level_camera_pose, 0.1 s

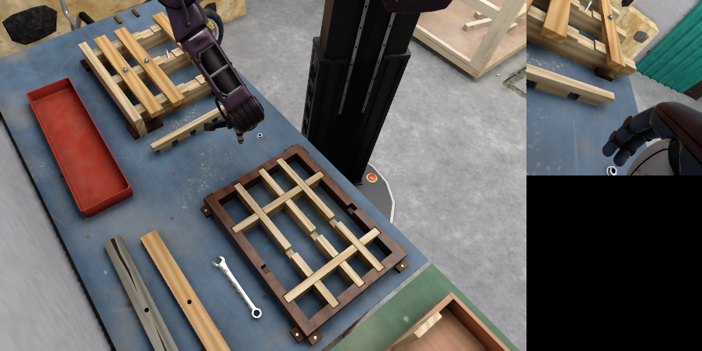R -54 763 629, -2 100 -1, -6 1 100, 32, tips 12 17 104, 20 61 105, 5 61 105, -8 34 55, -18 33 50. Base. Camera 875, 0 84 55, 100 -1 0
R486691407498600499494501600032t500500500i500500500m500500500r500500500l500500500 B500500500

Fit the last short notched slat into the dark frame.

R476691416484599495474501597031i500501500r500500499
